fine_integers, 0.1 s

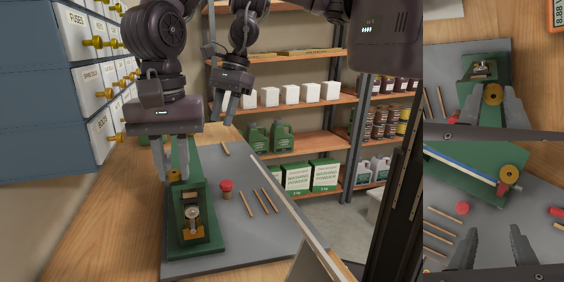R 492 -71 196, 32 12 -94, 50 -87 6, 39. L 616 151 184, 0 0 -100, 98 -18 0, 25. Base. Camera 596 495 371, -12 -92 -38, -99 16 -7
49211,-7078,19594,-29563,-8054,-5423,3920,61633,15085,18355,-24069,-20167,-67,2519,0,0,0

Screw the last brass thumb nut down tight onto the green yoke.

49198,-7113,19601,-29566,-8053,-5425,3920,61541,14976,18382,-26589,-16707,-59,2035,-1,-11,4
